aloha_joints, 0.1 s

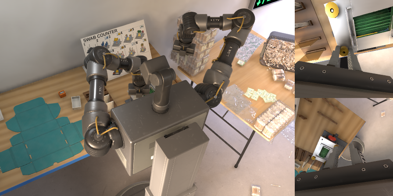R joints 140 53 -127 127 -77 25 22, 410 -371 311, 0 0 -100, -70 -71 0, 29. L joints 104 -20 -115 91 -59 13 -5, 403 -109 127, 0 0 -100, -44 -90 0, 22. Torso joints 741. Base. Camera -603 486 1557, 54 -35 -77, -49 -87 5
[1.821, -0.349, -2.014, 1.593, -1.035, 0.225, -0.081, 0.20, 2.438, 0.917, -2.222, 2.213, -1.345, 0.435, 0.387, 0.26, 0.741, 0.000, 0.000, 0.000]

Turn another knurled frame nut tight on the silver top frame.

[1.836, -0.353, -2.027, 1.598, -1.016, 0.236, -0.622, 0.00, 2.438, 0.917, -2.221, 2.213, -1.345, 0.436, 0.388, 0.26, 0.741, 0.000, 0.000, 0.001]
